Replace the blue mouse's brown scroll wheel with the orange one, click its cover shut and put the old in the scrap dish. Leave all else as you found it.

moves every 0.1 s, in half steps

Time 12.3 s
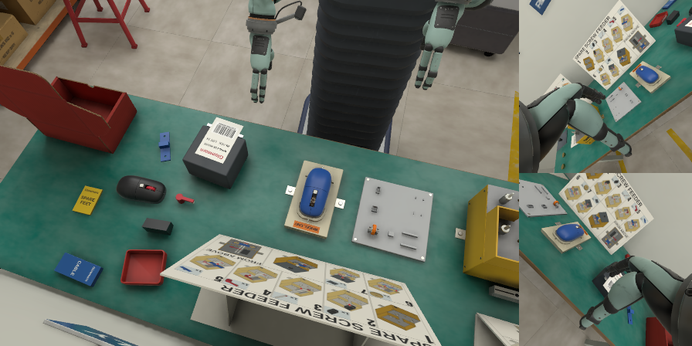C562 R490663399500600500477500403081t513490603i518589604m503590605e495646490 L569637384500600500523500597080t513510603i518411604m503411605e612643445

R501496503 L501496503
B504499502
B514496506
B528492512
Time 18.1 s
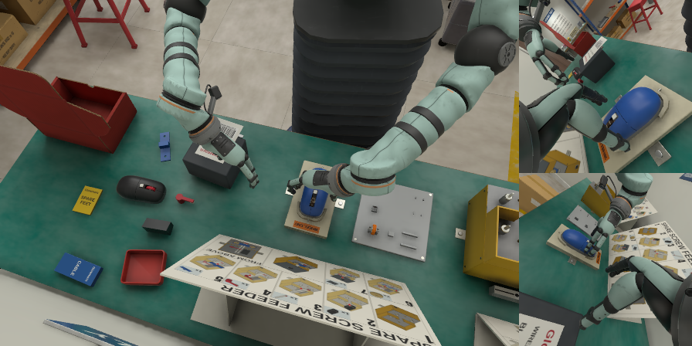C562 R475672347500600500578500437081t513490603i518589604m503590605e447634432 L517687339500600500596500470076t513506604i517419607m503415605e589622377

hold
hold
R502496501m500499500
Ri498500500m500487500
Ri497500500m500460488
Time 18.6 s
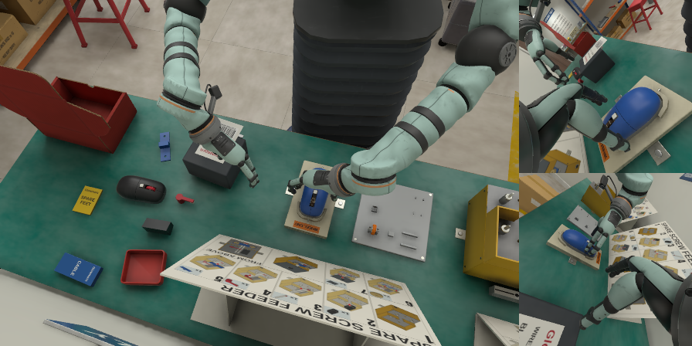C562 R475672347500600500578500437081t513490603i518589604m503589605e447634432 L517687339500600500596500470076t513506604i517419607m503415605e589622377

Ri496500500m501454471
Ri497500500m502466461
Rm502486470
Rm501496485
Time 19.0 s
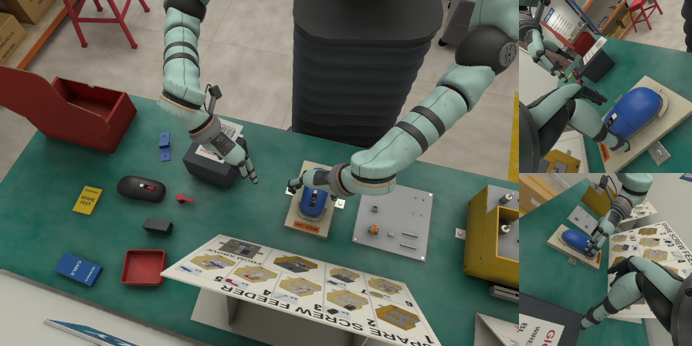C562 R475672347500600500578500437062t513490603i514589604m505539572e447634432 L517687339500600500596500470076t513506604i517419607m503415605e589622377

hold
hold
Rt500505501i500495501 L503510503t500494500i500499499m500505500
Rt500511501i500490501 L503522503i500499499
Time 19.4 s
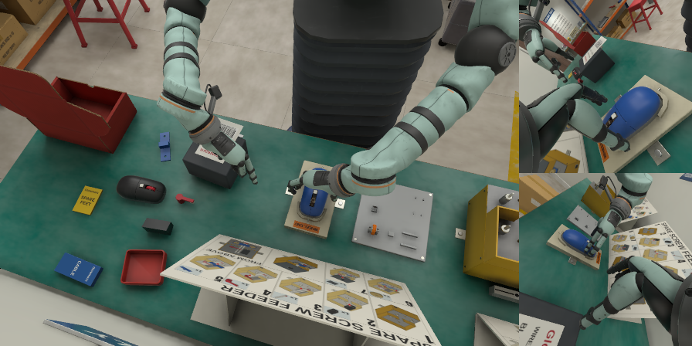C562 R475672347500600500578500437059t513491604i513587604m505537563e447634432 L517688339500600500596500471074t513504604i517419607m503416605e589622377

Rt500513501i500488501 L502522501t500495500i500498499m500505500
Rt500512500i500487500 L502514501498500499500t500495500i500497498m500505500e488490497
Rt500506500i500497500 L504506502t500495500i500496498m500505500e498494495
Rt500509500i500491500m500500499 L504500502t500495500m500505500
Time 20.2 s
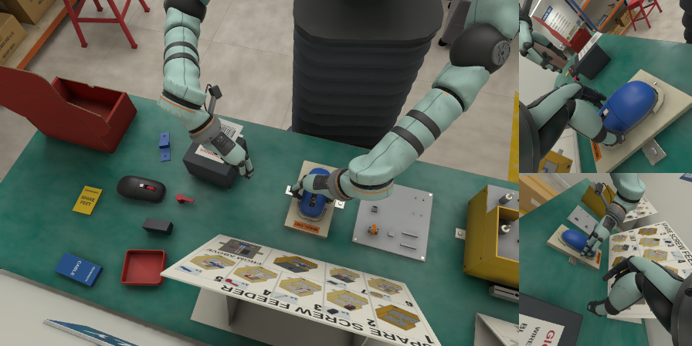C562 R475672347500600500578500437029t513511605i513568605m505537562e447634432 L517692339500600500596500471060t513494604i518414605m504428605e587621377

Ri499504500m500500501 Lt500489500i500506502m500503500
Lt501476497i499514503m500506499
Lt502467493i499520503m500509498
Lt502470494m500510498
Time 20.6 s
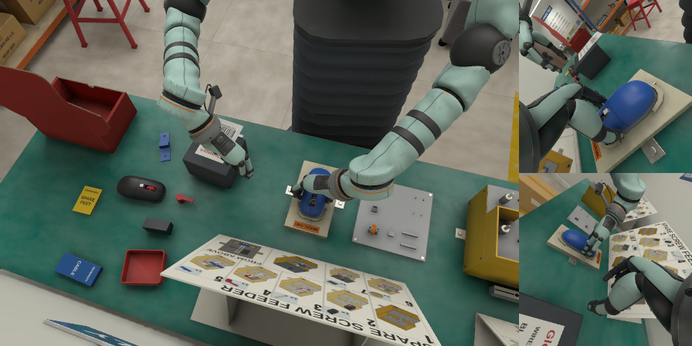C562 R475672347500600500578500437029t513511605i513568605m505537562e447634432 L518692339500600500596499470050t513490604i517426608m503428605e587621377

Rt500499500 Lt502471493i500511500m500515497
hold
hold
hold
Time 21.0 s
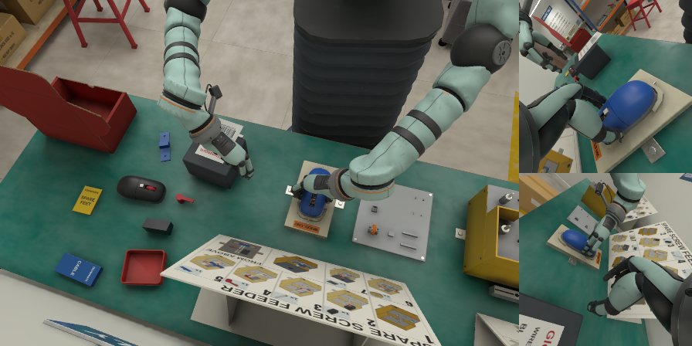C562 R475672347500600500578500437029t513510605i513568605m505537562e447634432 L518692339501600500596499470049t513490604i517427608m503429605e587621377

L498496504
L498492504
L498490504e505494493
L498490504e506492492
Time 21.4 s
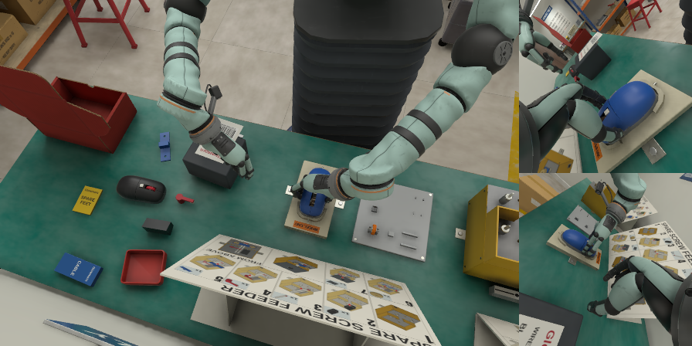C562 R475672347500600500578500437029t513510605i513568605m505537562e447634432 L517692339501600500596499470049t513489604i517427608m503429605e587621376

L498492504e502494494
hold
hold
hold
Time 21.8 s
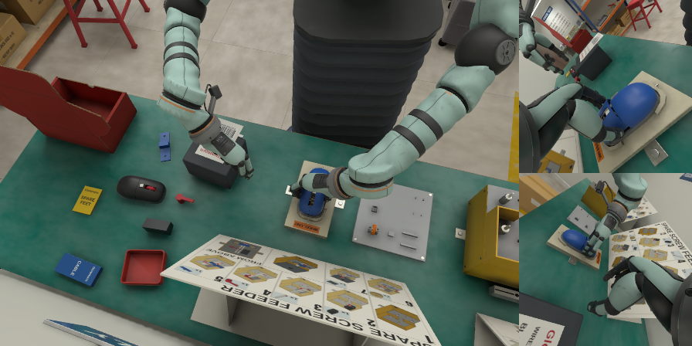C562 R475672347500600500578500437029t513510605i513568605m505537562e447634432 L517691339500600500596500470049t513489604i517426608m503428605e588620375

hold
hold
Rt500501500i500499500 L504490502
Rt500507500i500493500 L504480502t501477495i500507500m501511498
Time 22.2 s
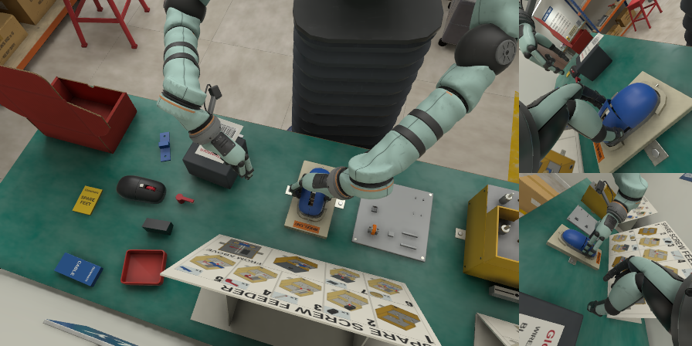C562 R475672347500600500578500437029t513510605i513568605m505537562e447634432 L517691339500600500596500470049t513489604i517426608m503428605e588620375

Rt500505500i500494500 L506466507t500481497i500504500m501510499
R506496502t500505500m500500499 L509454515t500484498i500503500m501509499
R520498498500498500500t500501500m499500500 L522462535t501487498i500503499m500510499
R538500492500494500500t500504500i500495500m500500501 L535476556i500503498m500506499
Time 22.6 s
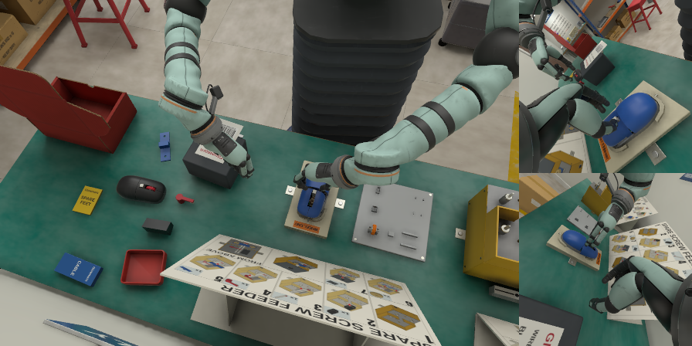C562 R476672347500600500578500437021t513516605i513562605m505537562e447635431 L519683342501600499596499471026t514473602i517430607m504438604e598622374

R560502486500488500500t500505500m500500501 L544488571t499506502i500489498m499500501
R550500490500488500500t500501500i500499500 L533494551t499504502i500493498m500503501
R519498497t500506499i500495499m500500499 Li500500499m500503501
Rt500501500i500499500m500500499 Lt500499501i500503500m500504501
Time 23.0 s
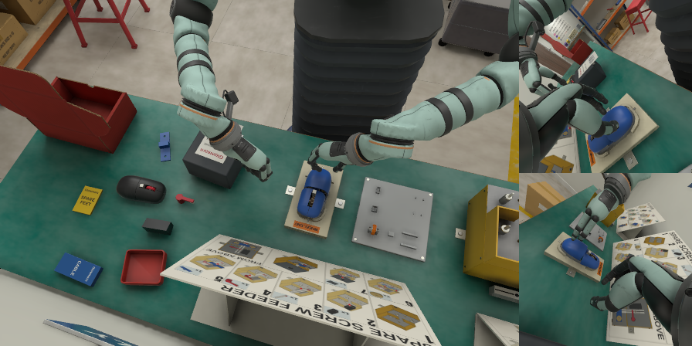C562 R485673345500600500582500443016t513519605i513559605m505537563e450635426 L526681352500600499596500471030t513476604i517424605m504441605e610625377

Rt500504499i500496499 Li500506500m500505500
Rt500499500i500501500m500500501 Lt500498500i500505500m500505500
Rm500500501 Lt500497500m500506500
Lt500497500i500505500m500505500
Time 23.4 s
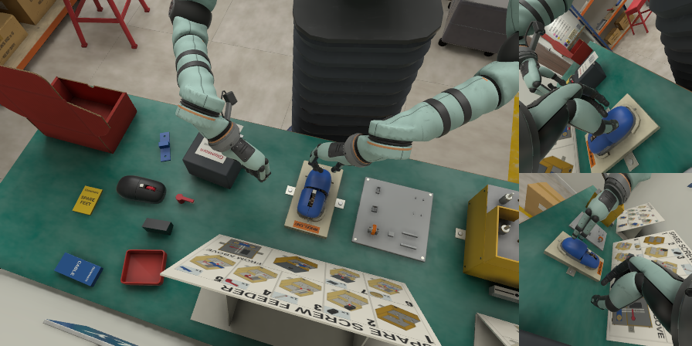C562 R485673344500600500582500443013t513521604i513557605m505536562e450635426 L525682352500600500596499471021t513474604i517431605m504448606e609625377

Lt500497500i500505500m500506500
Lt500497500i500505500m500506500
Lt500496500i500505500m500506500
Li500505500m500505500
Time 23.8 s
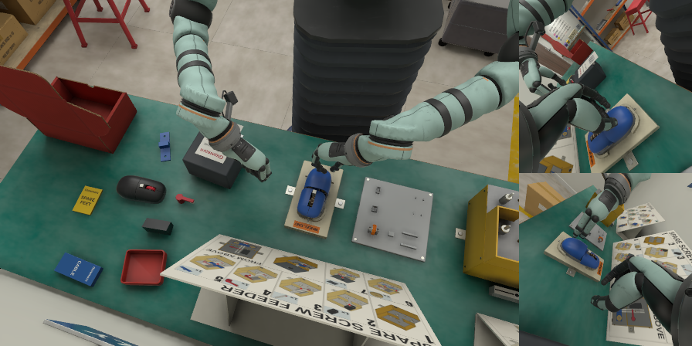C562 R485673344500600500582500443014t513521604i513558605m505536562e450635426 L525681352500600500596500470012t513470604i517437605m504454606e609625377

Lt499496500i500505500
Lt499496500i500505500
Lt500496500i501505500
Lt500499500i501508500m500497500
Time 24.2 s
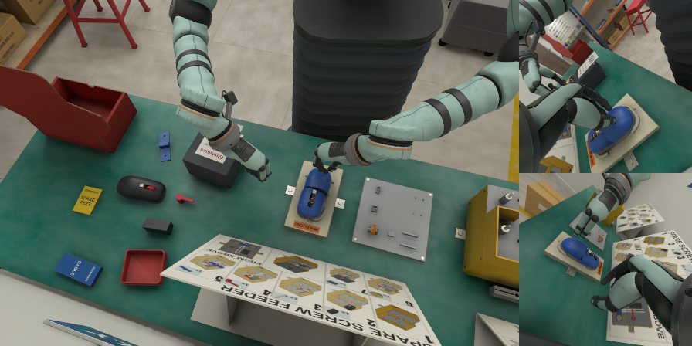C562 R485673344500600500582500443014t513521604i513558605m505536562e450635426 L525681352500600500596500470003t513466605i517443605m504458606e609625377

Lt500510500i500502500m500491500
Lt500515500i500494500m500480501
Lt500520500i500489500m500481500
Lt500518500i500487500m500482499
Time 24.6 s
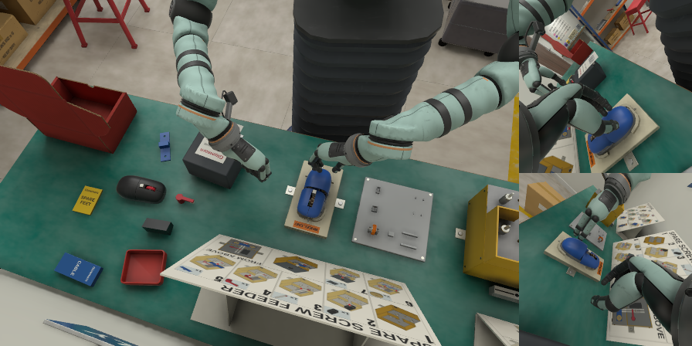C562 R485673344500600500582500443014t513521604i513558605m505536562e450635426 L525681352500600500596500470025t513479605i518441605m504440606e609625377

Lt500520500i500483500m500484499
Lt500518500i500481500m500487501
Lt500518499i500483500m500482500
Lt500514498i500488499m500485499
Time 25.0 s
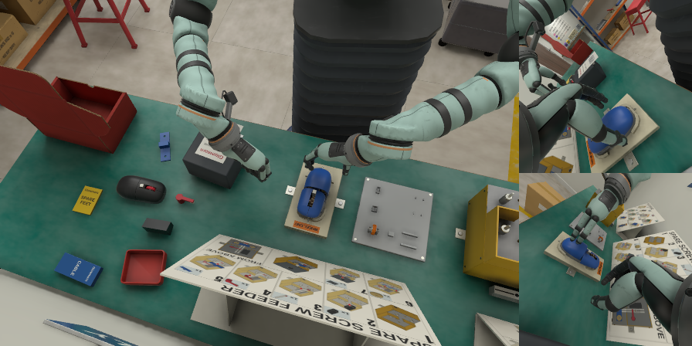C562 R485673344500600500582500443014t513521604i513558605m505536562e450635426 L525681352500600500596500470070t513502605i518418606m503421606e609625377

Lm500489499
Li500496499
hold
Lt500498501i500501500m500500499
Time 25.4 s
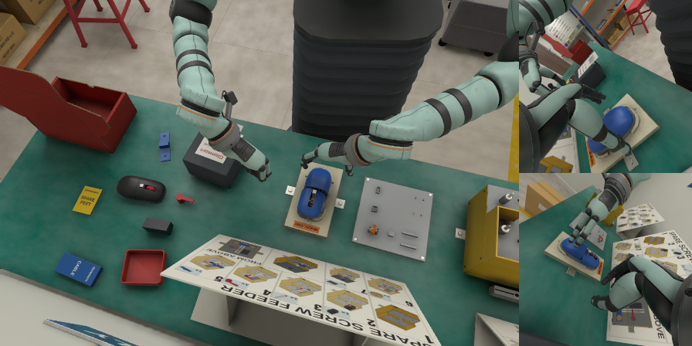C562 R485673344500600500582500443014t513521604i513558605m505536562e450635426 L525681352500600500596500470080t513510603i518412605m503410605e609625377

L498498495497500501500t500496501i500503501m500501500
L489498485493500501500t500492502m500502500
L476500468486502503500t500498501m500503501
L467502454479502504500t500499500m500502500
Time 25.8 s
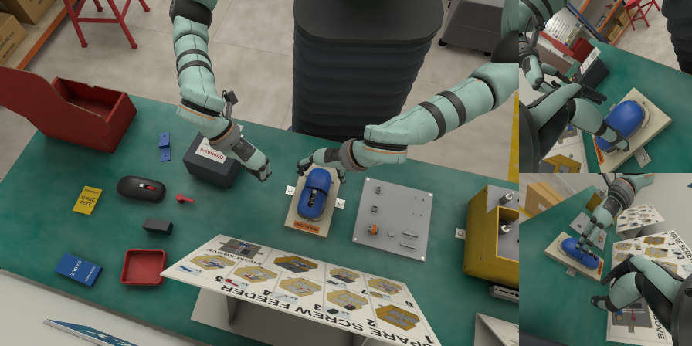C562 R485673344500600500582500443014t513521604i513558605m505536562e450635426 L521682346499600492595499470078t512505605i518415606m503413606e606624376

L465506453478502506500t500496501i500503501m500503500
L469508459481502505500t500501500i500498499m500499500
L479512472486502503500t500497501i500501500m500501500
L492520488490500502500t500493501i500503500m500502500
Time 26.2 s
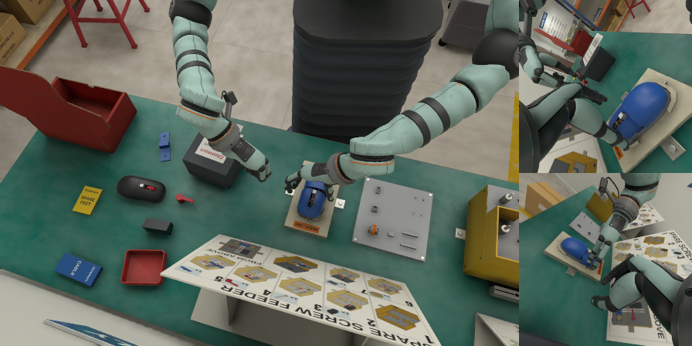C562 R485673344500600500582500443014t513521604i513558605m505536562e450635426 L515685338496598481595498468074t512503605i518419607m503414605e597623376

L500516496493500501500t500490501i500503500m500503500
L502506501
Lt500508499i500491498m500500499
Lt500511498i500492498m500499500
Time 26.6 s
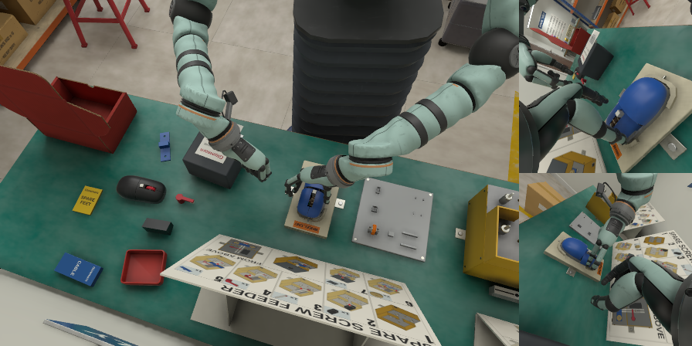C562 R485673344500600500582500443014t513521604i513558605m505536562e450635427 L515687338495598479595498468070t512500606i518419607m503416605e596624376

Li500492498
Li500498499
hold
hold
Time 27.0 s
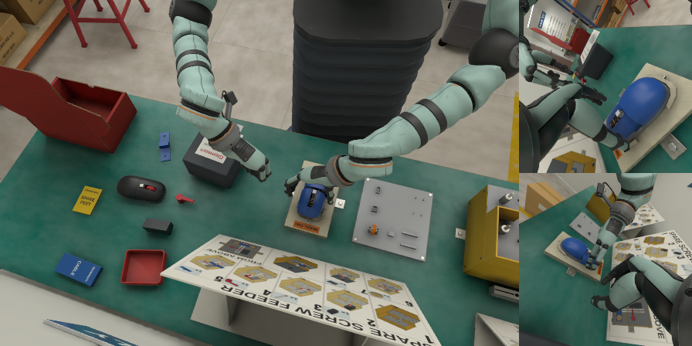C562 R485673344500600500582500443014t513521604i513558605m505536562e450635426 L515687337496598479595497468077t512505604i518416605m503415605e596624376

L504498502
L504510502t500495500i500505500m500505500
L504522502501498498500
L504522502t500495500i500504500m500505500
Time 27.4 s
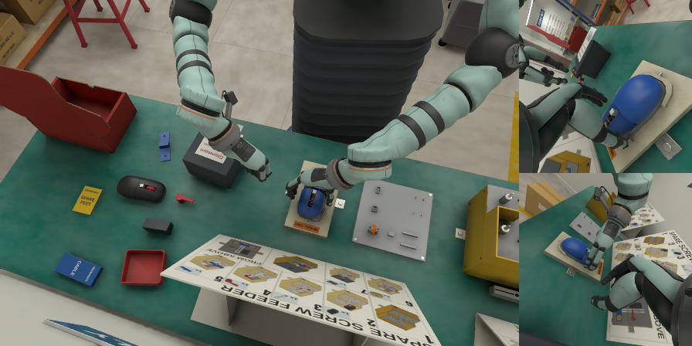C562 R485673344500600500582500443014t513521604i513558605m505536562e450635426 L515691337497598479595497469068t513501605i518420605m504419605e595624377

L501516503t500495500i500504500m500505500
Lt500495500i500504500m500505500
Lt500495500i500504500m500505500
Lt500495500i500504500m500505500
